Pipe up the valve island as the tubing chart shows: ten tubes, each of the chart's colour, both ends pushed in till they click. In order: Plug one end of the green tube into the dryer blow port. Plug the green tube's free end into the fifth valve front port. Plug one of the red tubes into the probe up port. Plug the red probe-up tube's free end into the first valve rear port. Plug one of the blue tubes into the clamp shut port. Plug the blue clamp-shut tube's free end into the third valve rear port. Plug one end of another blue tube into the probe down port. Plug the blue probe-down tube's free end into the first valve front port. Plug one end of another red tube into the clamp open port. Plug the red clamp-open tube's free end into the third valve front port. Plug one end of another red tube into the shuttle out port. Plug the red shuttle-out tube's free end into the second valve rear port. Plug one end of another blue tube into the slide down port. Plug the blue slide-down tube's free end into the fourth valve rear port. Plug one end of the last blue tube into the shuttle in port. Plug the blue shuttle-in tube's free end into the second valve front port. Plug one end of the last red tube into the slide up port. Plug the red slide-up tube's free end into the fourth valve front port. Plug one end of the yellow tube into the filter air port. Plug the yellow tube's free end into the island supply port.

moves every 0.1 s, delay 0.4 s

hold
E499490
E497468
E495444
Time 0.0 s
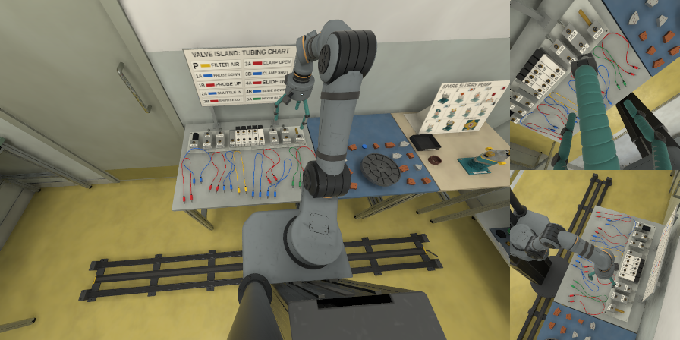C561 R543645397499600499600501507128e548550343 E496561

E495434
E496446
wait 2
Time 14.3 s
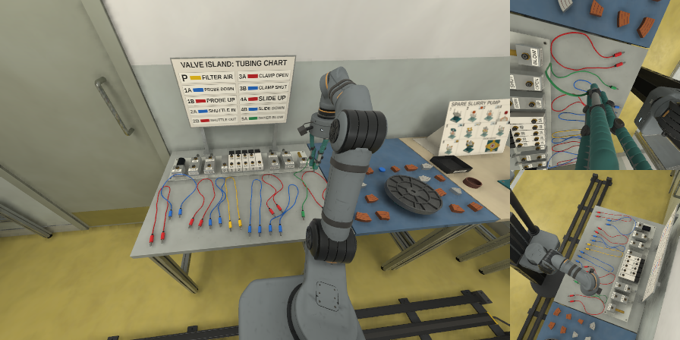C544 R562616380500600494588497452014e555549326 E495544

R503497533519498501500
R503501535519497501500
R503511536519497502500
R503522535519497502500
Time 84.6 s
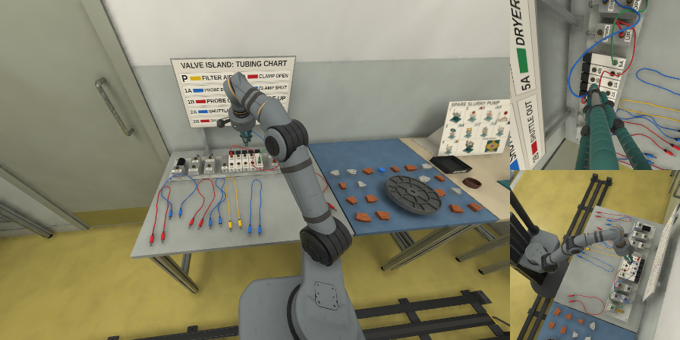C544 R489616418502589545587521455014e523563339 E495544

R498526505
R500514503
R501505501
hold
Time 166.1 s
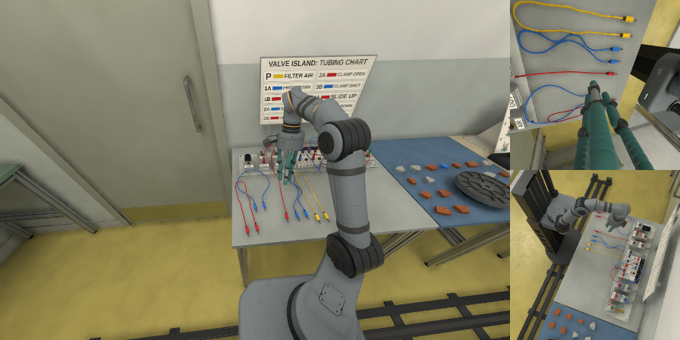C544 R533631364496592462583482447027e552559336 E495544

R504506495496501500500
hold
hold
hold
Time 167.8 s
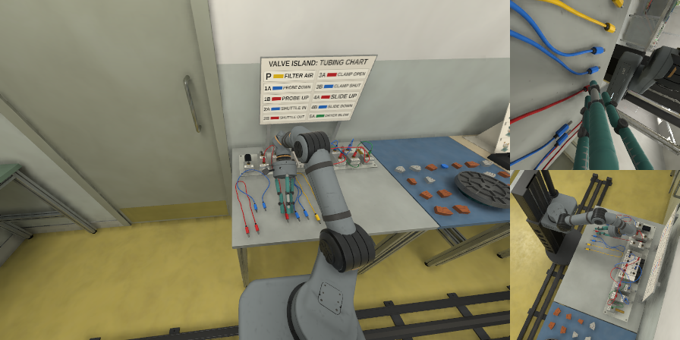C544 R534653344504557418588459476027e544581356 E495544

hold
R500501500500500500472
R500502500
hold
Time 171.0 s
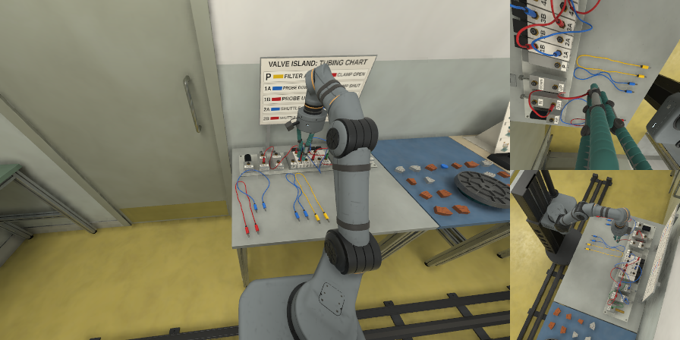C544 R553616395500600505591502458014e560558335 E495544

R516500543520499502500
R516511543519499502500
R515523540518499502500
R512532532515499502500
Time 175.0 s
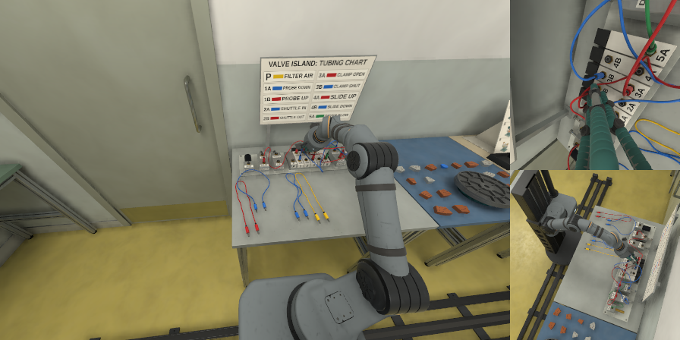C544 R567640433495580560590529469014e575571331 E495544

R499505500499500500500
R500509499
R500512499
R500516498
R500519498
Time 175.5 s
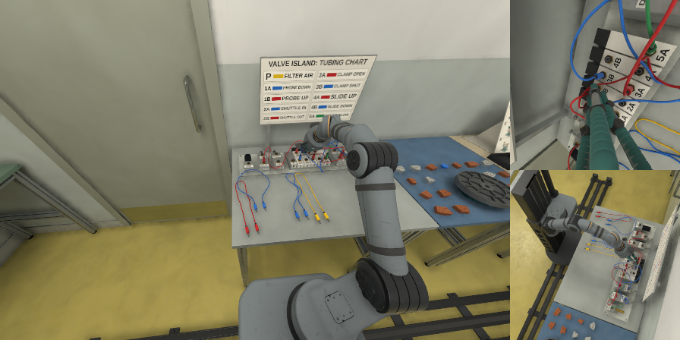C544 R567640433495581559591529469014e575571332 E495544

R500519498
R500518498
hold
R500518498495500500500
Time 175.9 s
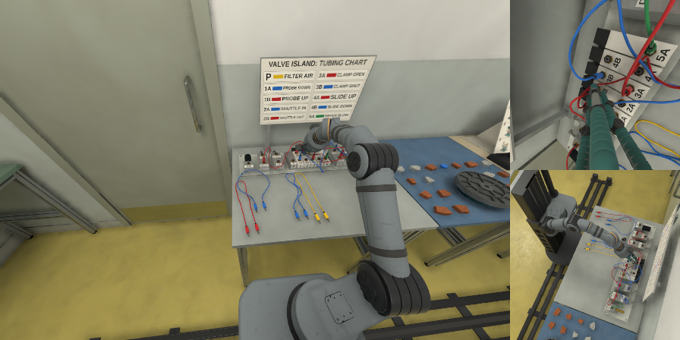C544 R567641433495579561591530470014e575572332 E495544

hold
R500517498
R500512499
R499507500
R499503500
R499500501
R500499501
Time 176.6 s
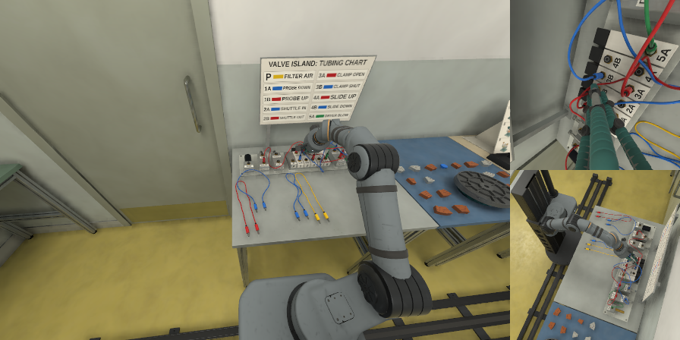C544 R567641433495579561591529470014e575572331 E495544

hold
hold
hold
R499499501500500500513
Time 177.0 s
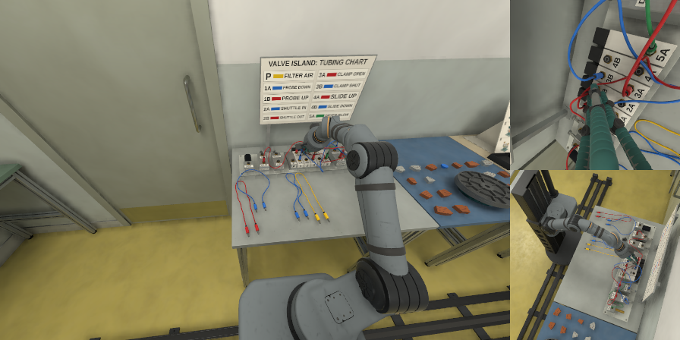C544 R567641433495581558591528469014e575571332 E495544

hold
hold
hold
hold
hold
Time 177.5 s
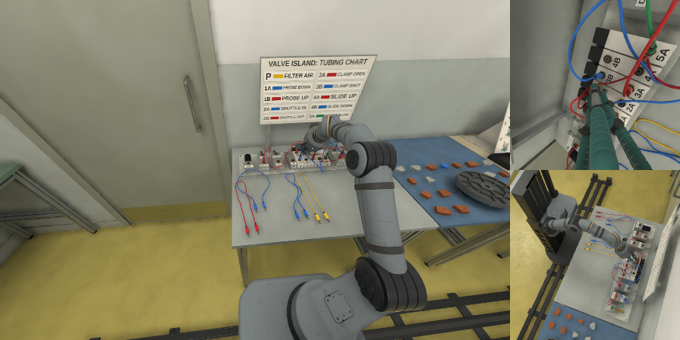C544 R566640433495581558591528469018e574571332 E495544

R501499498
R502487489
R502472480
R501462470498500500500
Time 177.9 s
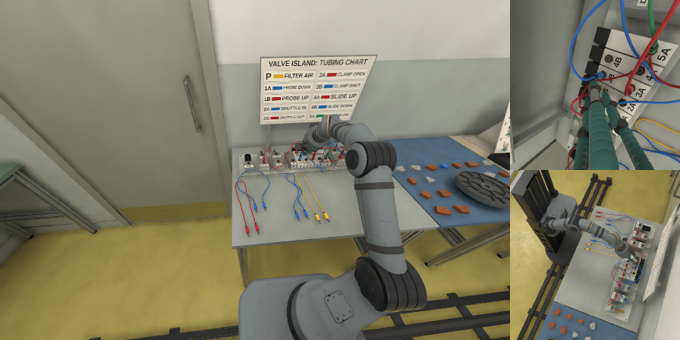C544 R566640433495581558591528469027e574571332 E495544

R499461465495500500500
R495467461489499499500
R491475459483498498500
R488486460480498498500
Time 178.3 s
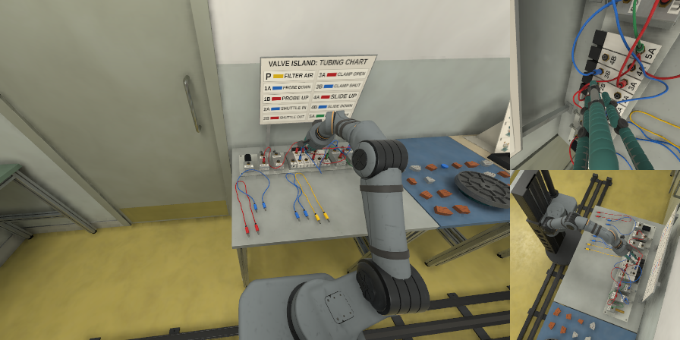C544 R567630425495582558591528468027e575564324 E495544

R486495462479499498500
R485501464479499497500
R483504466479498497500
R483506468480498497500
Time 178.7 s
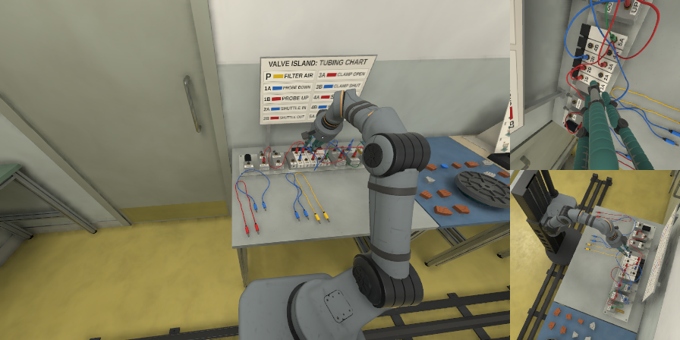C544 R564618405496593537592518465027e573556320 E495544

R484507468480498497500
R485508469480499497500
R485510470479499497500
R485513470479498497500
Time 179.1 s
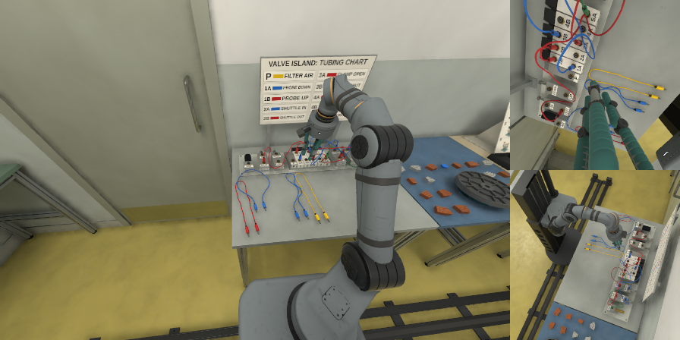C544 R557620391499600509594504465027e567556326 E495544

R485515470480498496500
R485517469480498496500
R484520469480498496500e484515520
R484524469480499496500
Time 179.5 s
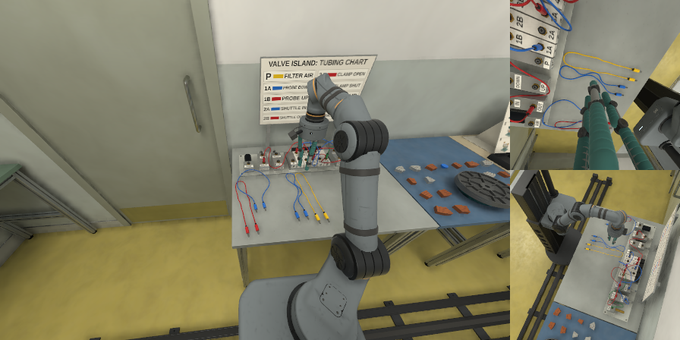C544 R551624378503598480594490468027e560558334 E495544

R485526470482499497500
R487522474486499498500
R490516481491499498500
R495508490495499499500
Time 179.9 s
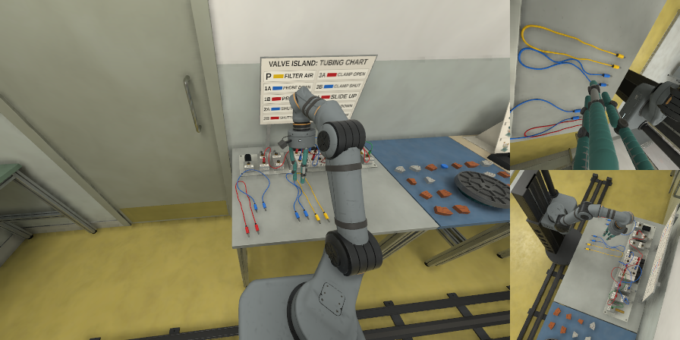C544 R545633365510588454594476475027e553563341 E495544

R498503497
hold
hold
hold
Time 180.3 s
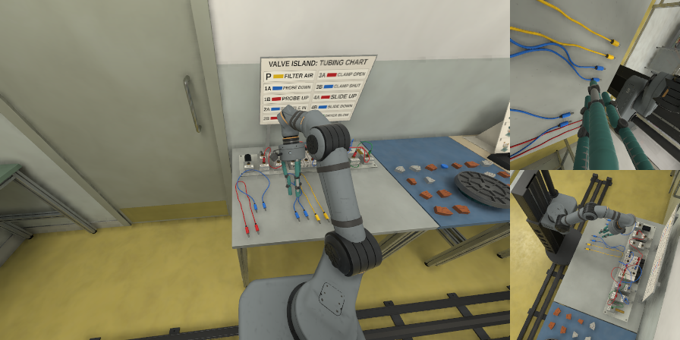C544 R542639358513582444594471480027e549567345 E495544

R502506491495501499500
R503512483489501498500
R504515480485501497500
R503516481483501496500
R504519482484501496500
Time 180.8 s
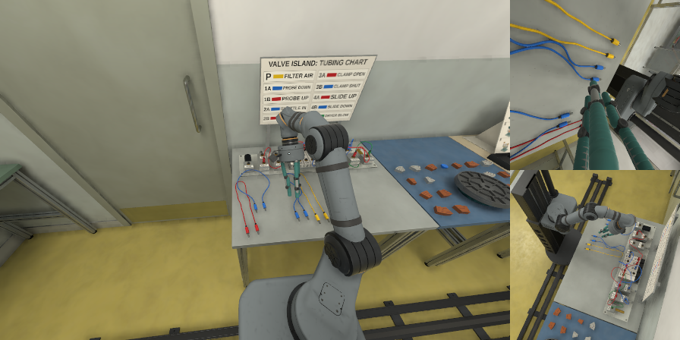C544 R542640356513580441593470480027e549568346 E495544

R503521485487501497500
R502518490492501499500
R501514495
R500508499
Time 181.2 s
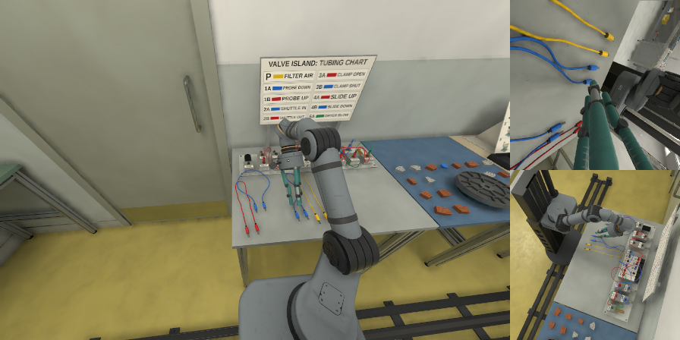C544 R543646349515565426591462486027e546576353 E495544

hold
hold
hold
R500500500
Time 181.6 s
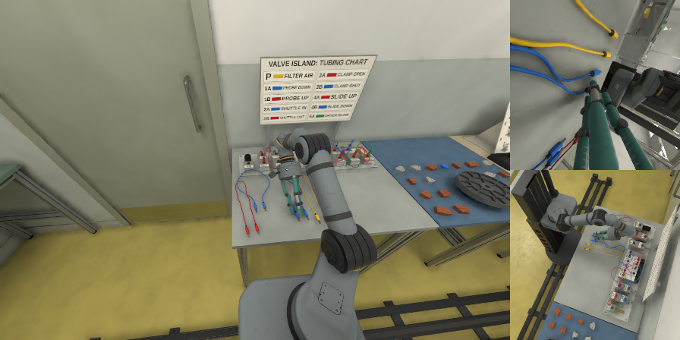C544 R544653345516557419591459489027e546582356 E495544

hold
hold
R500501500500500500473
R500502500
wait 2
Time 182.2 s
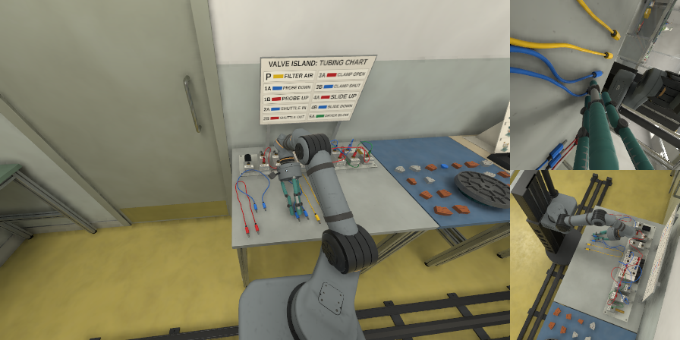C544 R544653345516557420591459489027e546581356 E495544

hold
hold
hold
hold
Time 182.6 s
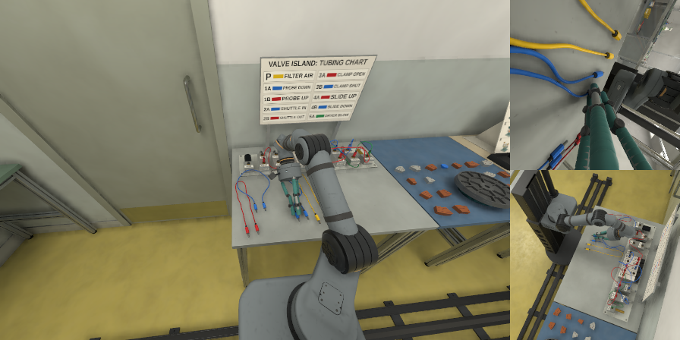C544 R544654345516557420591459489015e546582356 E495544

hold
R500484500501500500500
R500467501504500500500
R500456503508500501500
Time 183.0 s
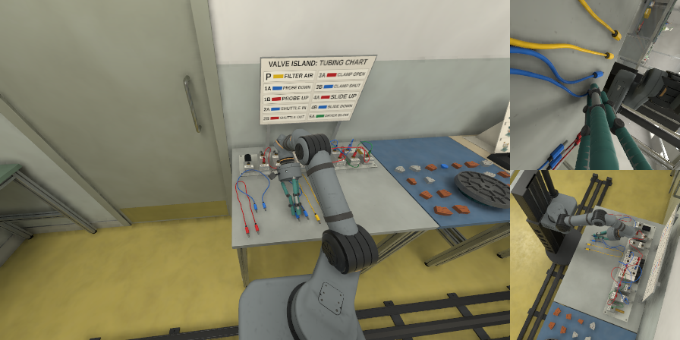C544 R544654345516557420591459489014e546582356 E495544

R499452506511500502500
R497454516514501503500
R496460525516501503500
R495471532517501502500
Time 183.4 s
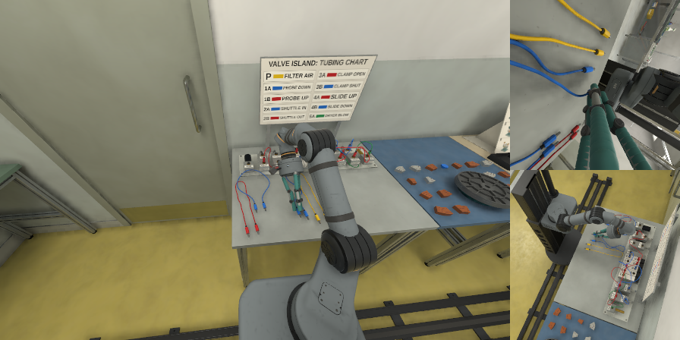C544 R544642346515563424591461486014e547572351 E495544

R494481536517501502500e499496497
R493487537517501503500e501500499
R494490537518501503500e503500497
R494492536519501503500
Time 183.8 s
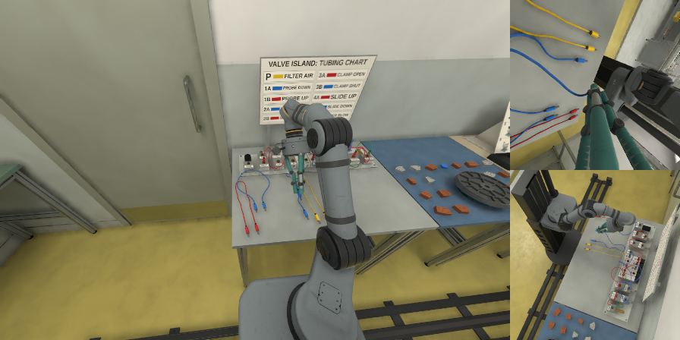C544 R542624358510582444593472475014e548560342 E495544

R494493535519501503500
R495493534519501503500
R495492534520501503500
R495492534520501504500
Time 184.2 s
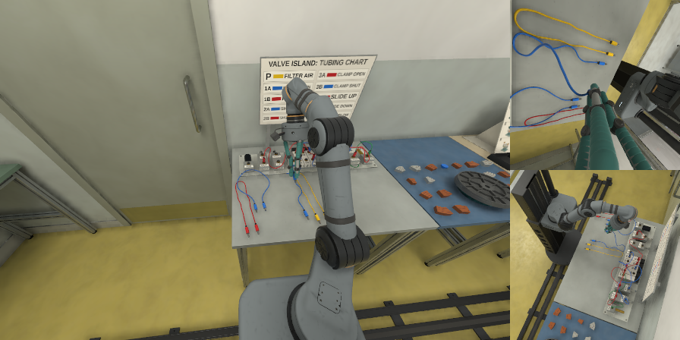C544 R539620373505594467593483468014e549560341 E495544

R494493534520501504500
R494494535520502503500
R493494535520502503500
R493494536519501503500
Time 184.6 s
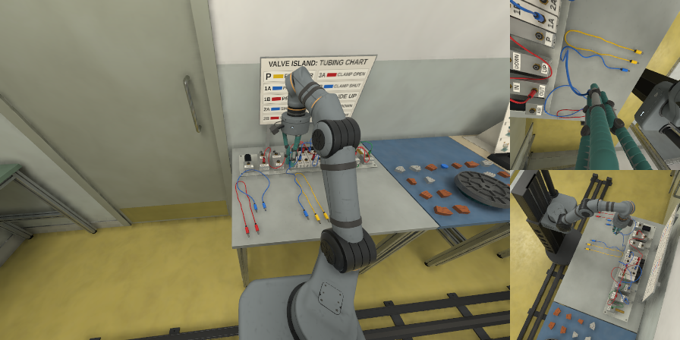C544 R537617387501600494593497464014e551559338 E495544

R494494537520500503500
R493497540520501503500e507508490
R492501541520501503500e505512494
R492511542519501503500
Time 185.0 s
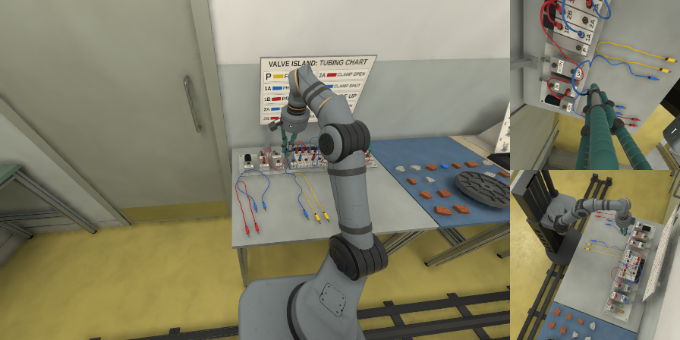C544 R535615400498598518592509462014e554559334 E495544

R492522540518500503500
R494532532515500502500
R495537522511500502500
R496532514
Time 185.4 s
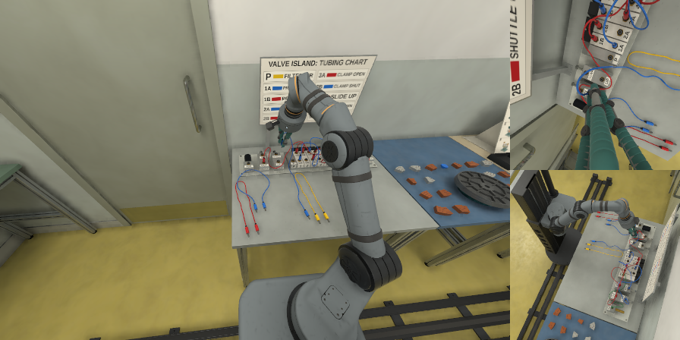C544 R532616417496590544591522465014e556564331 E495544

R498524509
R499514505
R500505502501500500500
hold
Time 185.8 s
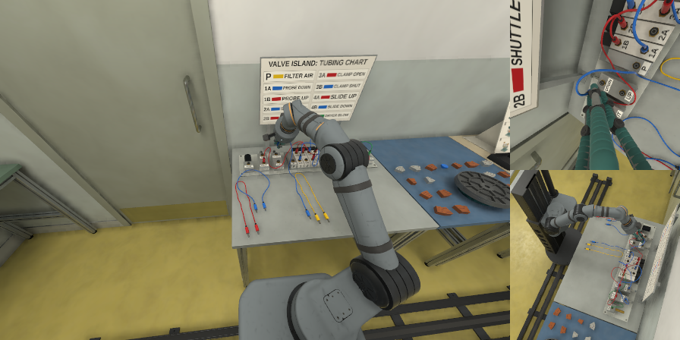C544 R530630428494582558590529468014e556572331 E495544

hold
R500501500
hold
hold
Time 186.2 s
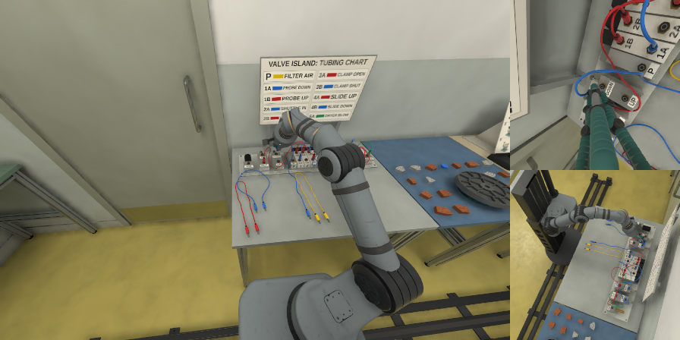C544 R529633429494581558590530469014e556574332 E495544

hold
hold
hold
hold
R500501500
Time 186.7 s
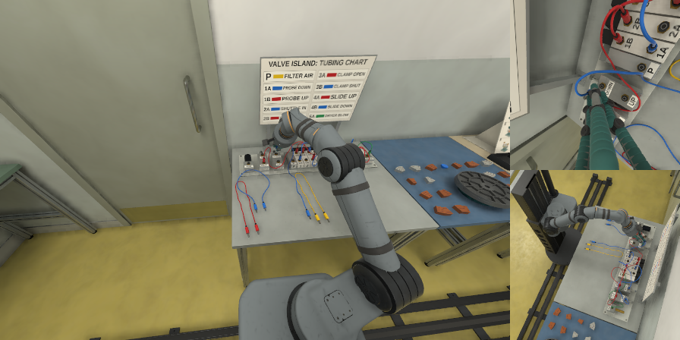C544 R529633429494581558590529469014e556574331 E495544

R500503500
R500504500
R500505500
R500505499
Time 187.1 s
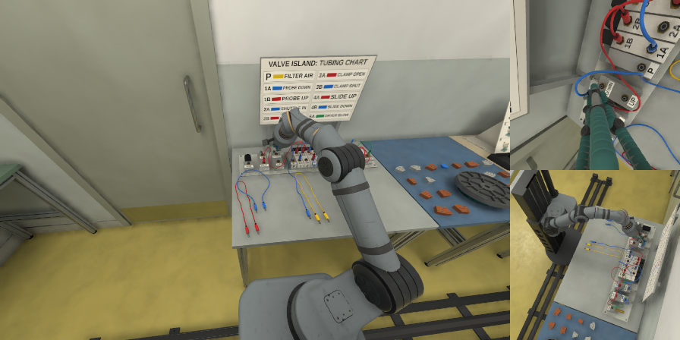C544 R529633429494581558590529469014e556574331 E495544

R500505499
R499505500
R499505500
R500505500
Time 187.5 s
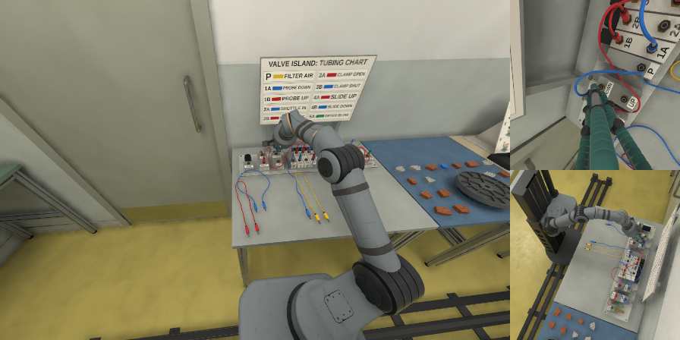C544 R530635429494581558590529469014e556574331 E495544

R501505500
R501505500
R500506500
R500507501
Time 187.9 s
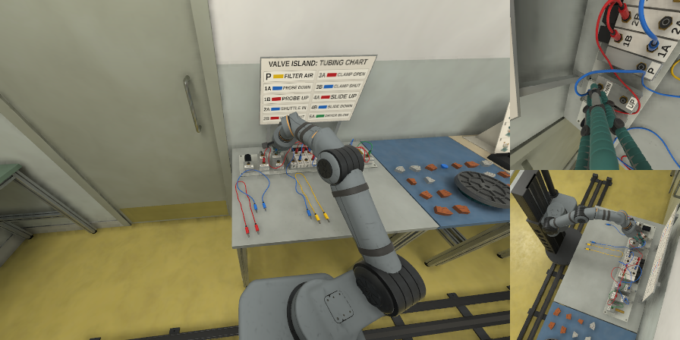C544 R529638429494581558590529469014e556575331 E495544

R500507501
R500508501
R500508501
R500509500
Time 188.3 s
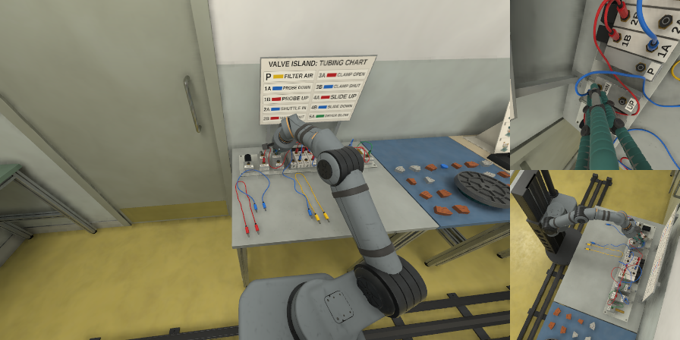C544 R529639429494581559590530469014e556576332 E495544

R500511500
R500512500
R500501501499500500500
hold
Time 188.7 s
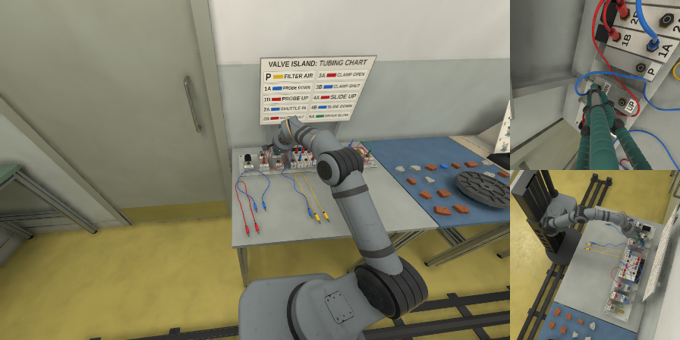C544 R529640429494580559590530469014e556577331 E495544

hold
hold
hold
hold
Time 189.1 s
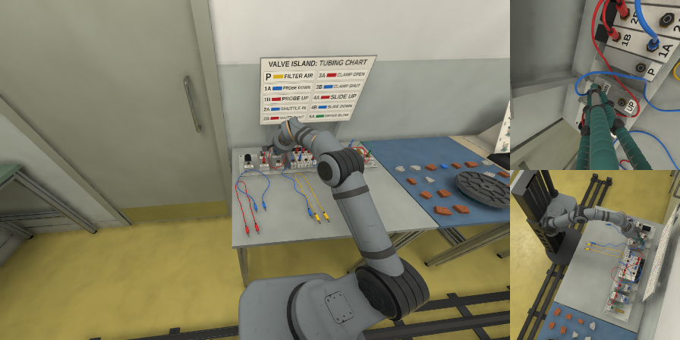C544 R529640429494581559590530469014e556576331 E495544

R500505500499500500500
R500509499
R500512499
R500516499
R500519498
R500518498
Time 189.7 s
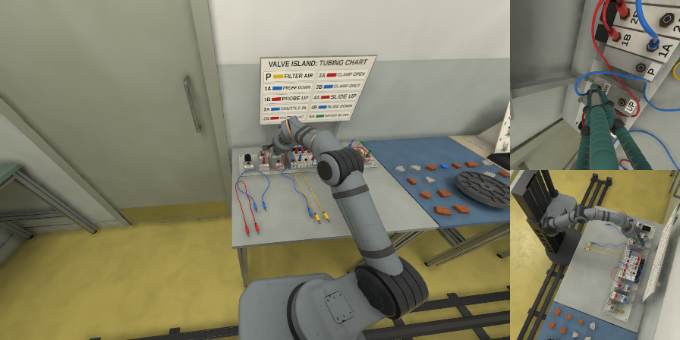C544 R529640429493580559590530469014e556576331 E495544

R500518498
R500518498
hold
hold
